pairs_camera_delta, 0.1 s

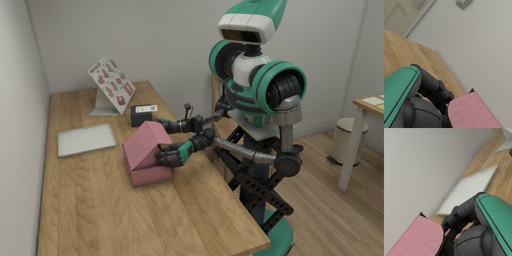R -193 18 1334, -75 44 -50, -66 -38 65, 7, tips 15 37 125, 22 61 127, 5 58 127, -12 53 121, -22 56 108. L -126 100 1165, -99 15 3, -3 -42 91, 1, tips 15 -38 124, 22 -55 126, 4 -52 126, -12 -47 121, -26 -53 109. Base. Camera 1605, -2 -88 -47

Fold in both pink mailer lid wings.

R: position x=-2 y=+1 z=+1 rotation rx=+0.0 ry=+0.3 rz=-0.1 grip=+15 thumb thumb_x=+0 thumb_y=-9 thumb_z=+0 index index_x=-1 index_y=+8 index_z=-1 middle middle_x=+0 middle_y=+11 middle_z=-1 ring ring_x=-1 ring_y=+13 ring_z=+1 little little_x=-3 little_y=+14 little_z=+0 | L: position x=-2 y=+1 z=+4 rotation rx=+0.1 ry=+0.7 rz=-0.2 grip=-1 thumb thumb_x=+0 thumb_y=-11 thumb_z=-3 index index_x=-2 index_y=+12 index_z=-5 middle middle_x=+0 middle_y=+5 middle_z=-3 ring ring_x=+0 ring_y=+0 ring_z=-1 little little_x=-3 little_y=+0 little_z=+0 | base forward=+0 left=+0 turn_left=+0.0
